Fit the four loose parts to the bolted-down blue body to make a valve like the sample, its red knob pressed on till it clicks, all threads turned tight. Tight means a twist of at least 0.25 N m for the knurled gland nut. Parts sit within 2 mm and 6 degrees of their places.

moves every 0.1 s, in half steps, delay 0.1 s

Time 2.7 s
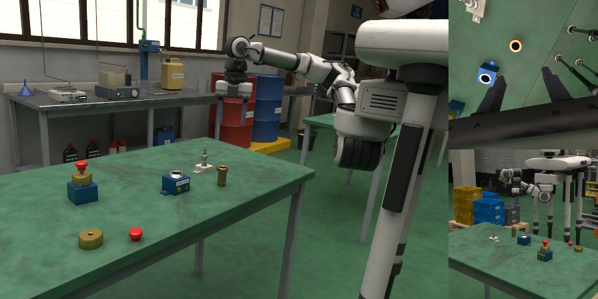C517 R511560517501600500598499478060e597518537

R490572527500566500500
R495558514502542502500
R498540504502520502500
R500520502
R500506500500502500500
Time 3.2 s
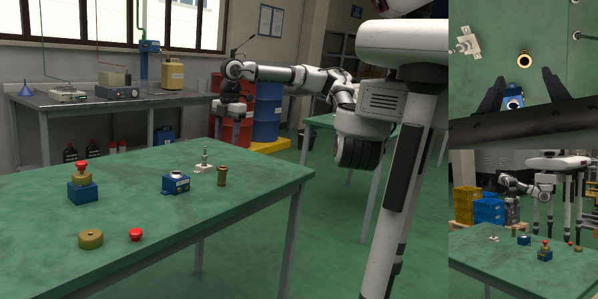C517 R508575523500600500576500435060e597523539

R500500500
hold
R498502500500502500500
R498518496500522500500e498510504
R497538492500544500500e495532512
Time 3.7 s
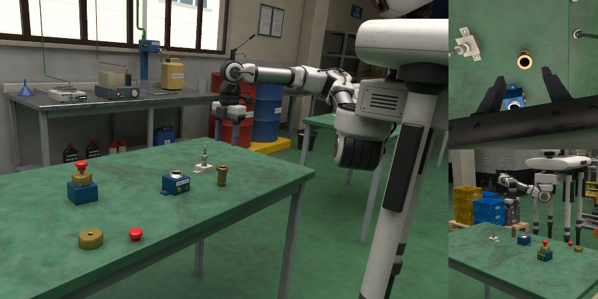C517 R508577523500600500574500433060e597523539

R495554491498564500500e493532511
R495558491498570500500
R499548494500552500500
R500534496500526502500
R500518498500508502500
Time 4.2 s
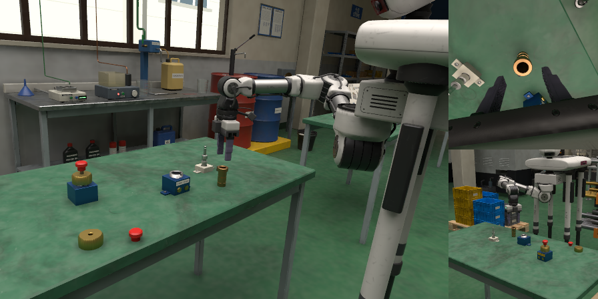C517 R507589521500600500535500406060e596528541

R500508500
hold
hold
R498520500
R498540502
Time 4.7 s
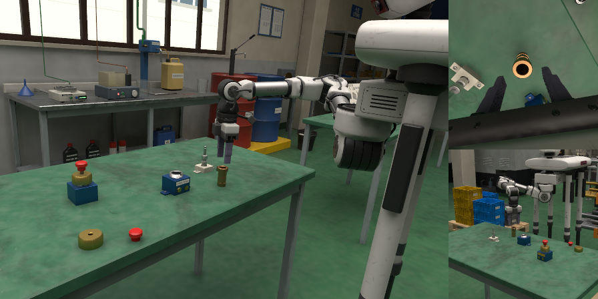C517 R507591521500600500533500406060e596529541

R500546500
R500536500
R500520500
hold
hold
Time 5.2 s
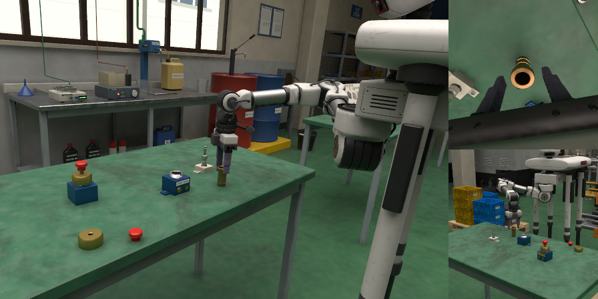C517 R507600522500600500533500406060e595533542

hold
hold
R500500500500500500460
R500500500500500500460
R500500500500500500460
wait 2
R500500500500500500460
R500500500500500500490
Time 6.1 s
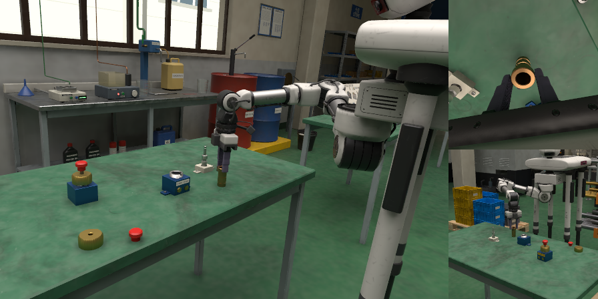C517 R507600522500600500533500406038e595533542

R500500500500500500490
R500496500500498500490
R498476500500494500500
R496454498500484500500
R490438495502456500500
R481434492502426500500
R471440489500412500500
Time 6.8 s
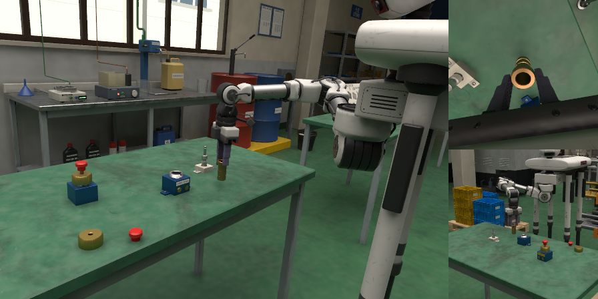C517 R507594521500600500541500409037e595530542

R467450487500408498500
R463460483500408500500
R460466480500408500500
R455472482502408500500
R455478482502408500500
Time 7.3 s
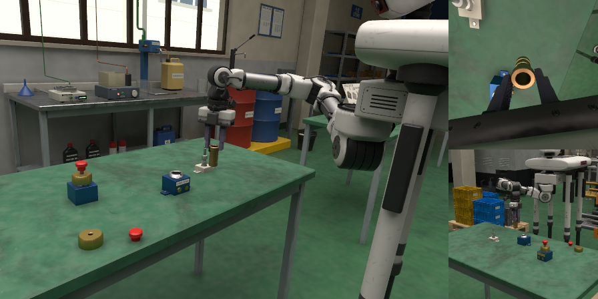C517 R498580517500600500596500472037e585531542

R454480480500408500500
R454482480500408500500
R452484480500408500500
R450486477502410500500e447496487
R448488475500410502500e449480481
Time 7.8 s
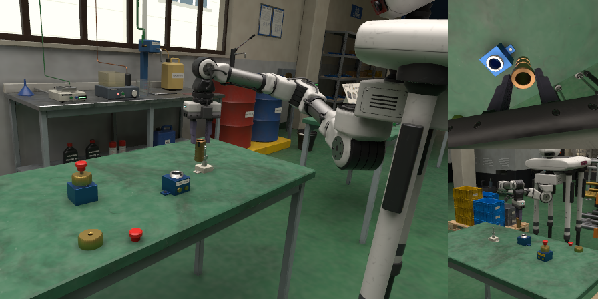C517 R487575513500600500590500544037e570534541

R446490475500408502500
R446504477500410500500
R448520477502416500500
R465528485502446500500
R485528493500476502500
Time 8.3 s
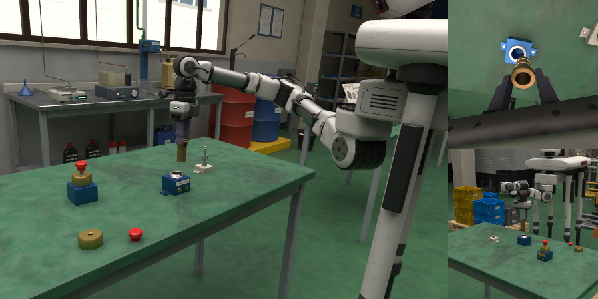C517 R474574507500600500531500595037e556535536

R498518500
R500506500500500500500
hold
hold
hold
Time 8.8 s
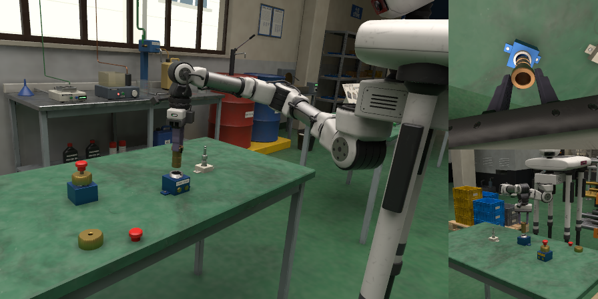C517 R470579505500600500514500599037e554537536

hold
R502498500
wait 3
R500514498
R500528496
R500532496
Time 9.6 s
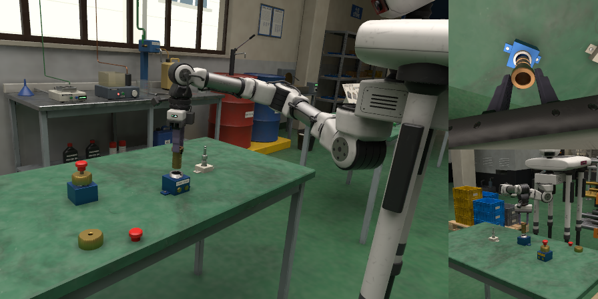C517 R470580505500600500514500599037e554538536

R500526498
R500534500
R502546500
R502552500
R500548500
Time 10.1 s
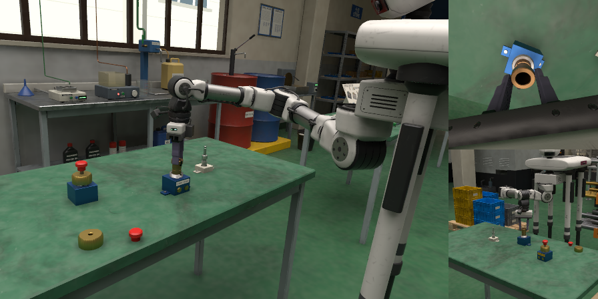C517 R470590505500600500514500599037e554542537

R500536500
R500524498
R502510498
hold
hold
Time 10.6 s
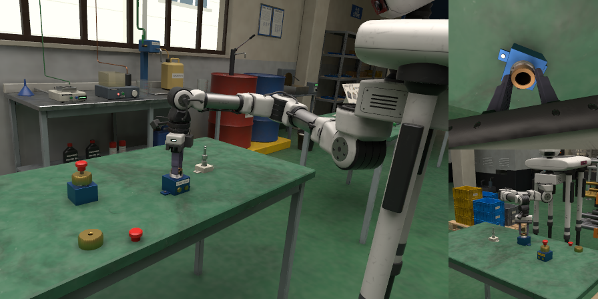C517 R470598505500600500514500599037e554546538

R502502500500500500522
hold
hold
hold
hold
hold
